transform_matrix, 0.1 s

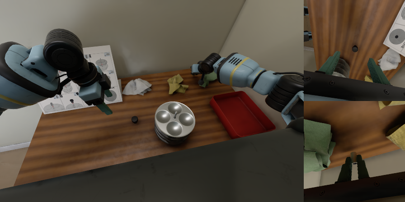R 700 -413 46, 58 -11 -80, 18 98 0, 14. L 433 91 215, 0 -16 -99, 100 0 0, 70. Base. Camera 155 -14 565, 58 -12 -80, -20 -98 0
right matrix: -0.792 0.177 0.584 0.700 0.142 0.984 -0.105 -0.413 -0.594 -0.001 -0.805 0.046; gripper: 0.014
left matrix: 0.000 1.000 0.004 0.433 0.987 0.001 -0.163 0.091 -0.163 0.004 -0.987 0.215; gripper: 0.070
base: 0.000 0.000 0.000

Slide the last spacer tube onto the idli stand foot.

right matrix: -0.793 0.168 0.585 0.696 0.135 0.986 -0.100 -0.410 -0.594 -0.001 -0.805 0.082; gripper: 0.000
left matrix: 0.000 1.000 0.008 0.434 0.989 0.001 -0.147 0.081 -0.147 0.008 -0.989 0.199; gripper: 0.067
